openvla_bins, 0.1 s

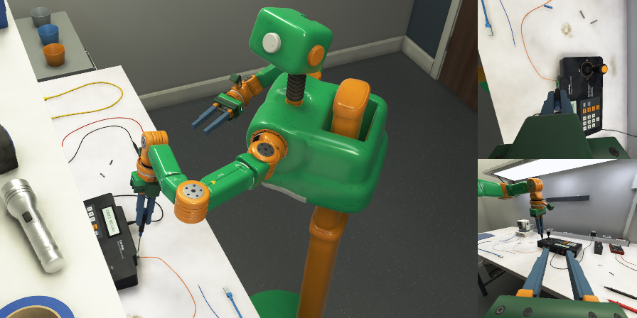R -105 -89 1815, -64 57 -52, -77 -39 51, 35. L -239 152 1608, -19 84 51, -90 6 -44, 12. Camera 1353, 4 -74 -68

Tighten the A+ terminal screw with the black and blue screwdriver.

128 128 128 128 128 128 111 127 128 128 121 162 149 0
